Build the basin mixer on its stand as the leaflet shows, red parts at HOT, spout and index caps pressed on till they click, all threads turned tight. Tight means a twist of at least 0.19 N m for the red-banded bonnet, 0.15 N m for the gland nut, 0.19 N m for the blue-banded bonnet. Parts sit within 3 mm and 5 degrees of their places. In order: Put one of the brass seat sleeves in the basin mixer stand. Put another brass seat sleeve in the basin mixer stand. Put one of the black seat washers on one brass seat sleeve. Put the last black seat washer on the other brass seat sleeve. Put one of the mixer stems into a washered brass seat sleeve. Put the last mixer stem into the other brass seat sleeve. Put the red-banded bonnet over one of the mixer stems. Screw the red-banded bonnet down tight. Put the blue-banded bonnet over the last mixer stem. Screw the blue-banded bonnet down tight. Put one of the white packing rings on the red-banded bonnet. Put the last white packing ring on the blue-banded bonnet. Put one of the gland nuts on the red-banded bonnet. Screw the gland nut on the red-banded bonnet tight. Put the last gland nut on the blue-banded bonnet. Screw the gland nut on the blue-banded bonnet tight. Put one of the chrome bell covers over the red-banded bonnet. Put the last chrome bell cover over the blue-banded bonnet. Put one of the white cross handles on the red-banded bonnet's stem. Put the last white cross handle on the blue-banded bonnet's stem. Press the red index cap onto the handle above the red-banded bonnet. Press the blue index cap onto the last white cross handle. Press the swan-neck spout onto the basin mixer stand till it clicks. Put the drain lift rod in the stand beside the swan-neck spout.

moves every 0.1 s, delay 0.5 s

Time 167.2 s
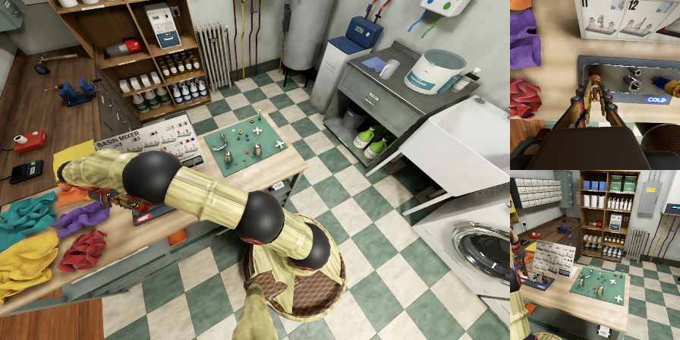C560 R360688316499600500586500552015e453577288

hold
hold
R501485499
R501470499
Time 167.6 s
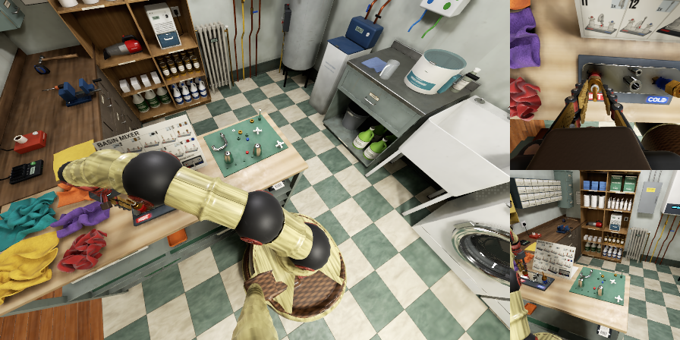C560 R360688316500600500586500552029e454577289

R501456500
R504453500
R508462502
R517479505
R534492513
R550496521
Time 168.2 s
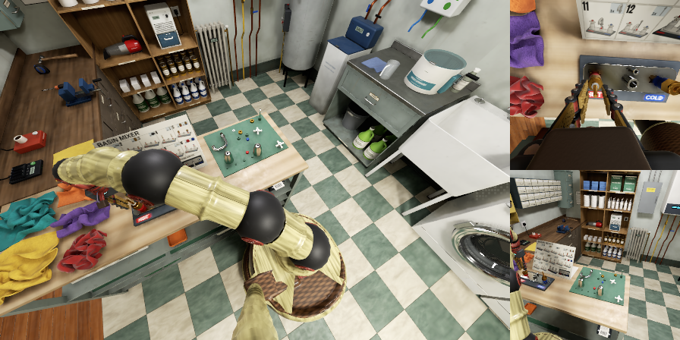C560 R360682316499600500586501552029e455574288

R558498528
R558499532
R556502535
R553503537500500499503
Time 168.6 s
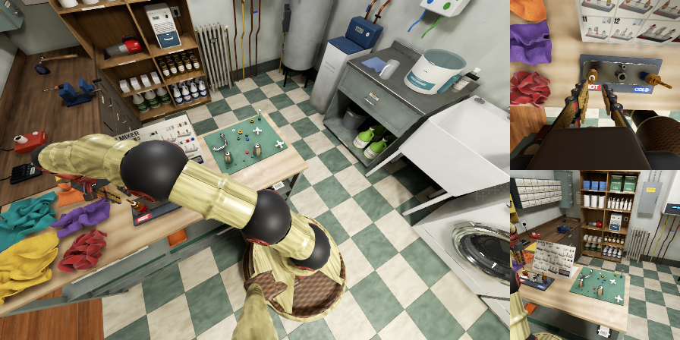C560 R363668317499600500586501552029e460567288

R551504541
R549504544
R547504546
R545504547
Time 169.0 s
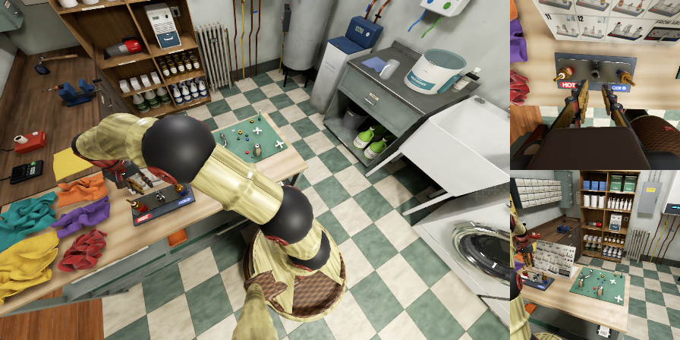C560 R385668328498600500586501552029e475555291

R543505549
R541506551
R538506554
R536506555
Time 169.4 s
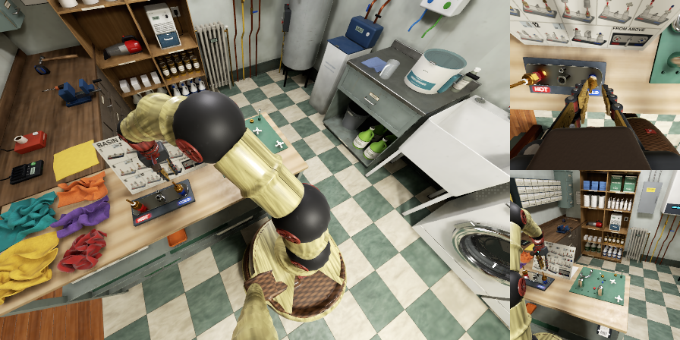C560 R407670346499600500586501552029e487550297

R533506556
R532507556
R530507558
R528507559
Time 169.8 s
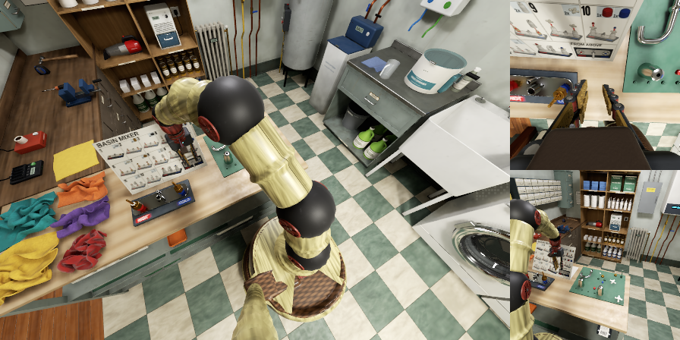C560 R426673367499600500586501552032e493551306

R526507560
R525508560501500500500
R524509560
R524510560
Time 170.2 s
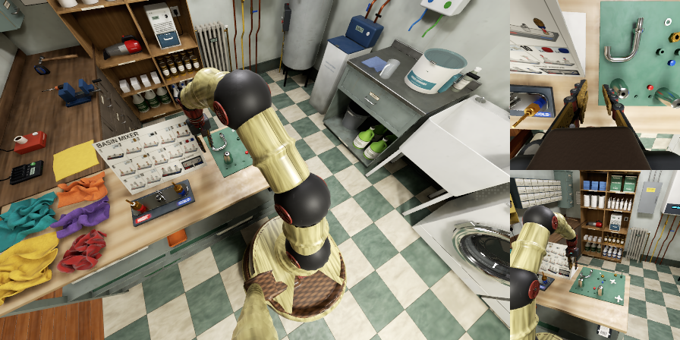C560 R440676391499600499586501552032e497556319

R524510557
R523510551
R518508536
R512504521
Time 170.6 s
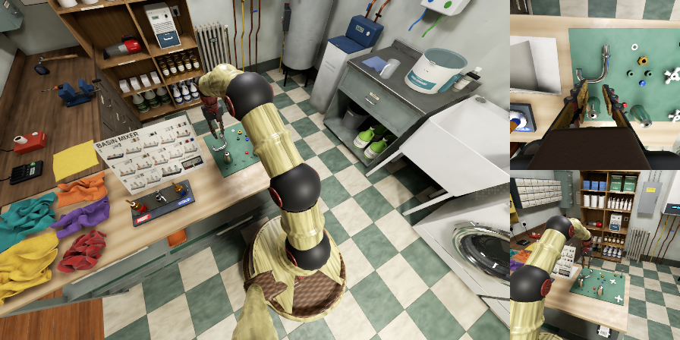C560 R452680417499600499586501552032e500567334

R506500508
hold
hold
hold
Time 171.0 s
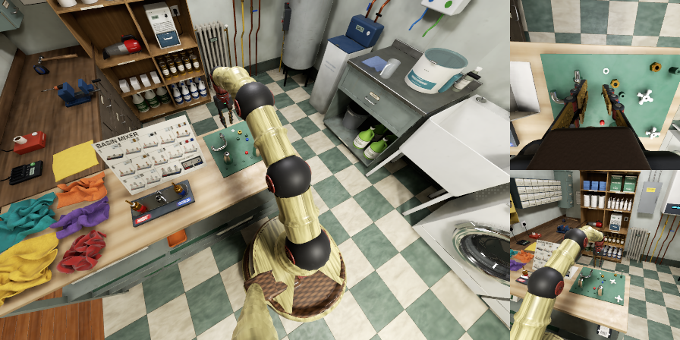C560 R462685441500600499586501552032e502583349

hold
hold
hold
R501498499
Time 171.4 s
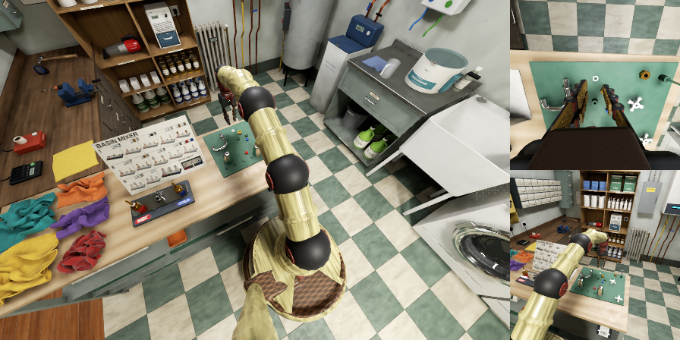C560 R465687447500600500586501552032e503587353

hold
hold
R502507500
R503517500
